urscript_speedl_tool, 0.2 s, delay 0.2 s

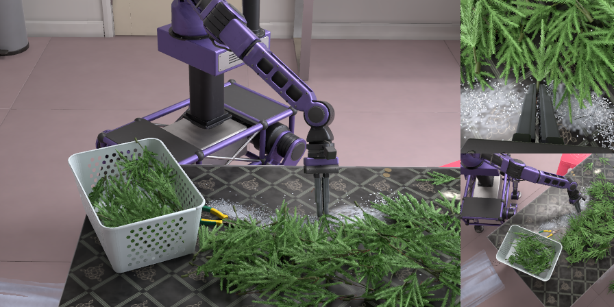R 232 1071 1507, 4 88 -47, -100 0 -9, 3. Camera 1118, 0 51 86, 100 0 0

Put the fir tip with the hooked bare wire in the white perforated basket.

speedl(in_tool([0.038, 0.000, -0.070, 0.00, 0.00, 0.00]), a=5)
rq_move(254)
